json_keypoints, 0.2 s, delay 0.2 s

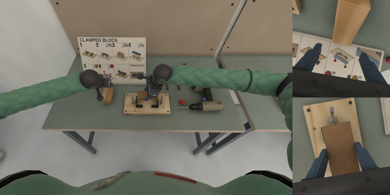R 599 0 889, 16 34 -93, 99 0 17, 54. L 666 249 888, 55 -1 -84, 1 100 0, 78. Base. Head 0 54. Camera 135 2 1513, 58 0 -82, 0 -100 0
{"right": {"points": [579.7, -40.4, 1000.6, 562.0, 0.1, 883.0, 635.1, 0.1, 895.4]}, "left": {"points": [600.4, 250.2, 988.2, 666.7, 297.9, 887.6, 665.4, 200.3, 887.9]}, "base": [0.0, 0.0, 0.000], "head": [0.001, 0.948]}

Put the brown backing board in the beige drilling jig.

{"right": {"points": [579.7, -41.2, 960.6, 564.7, -0.5, 843.4, 633.3, -0.6, 855.3]}, "left": {"points": [600.5, 250.2, 988.4, 666.7, 297.7, 887.7, 665.4, 200.1, 888.1]}, "base": [0.0, 0.1, 0.000], "head": [0.002, 0.947]}
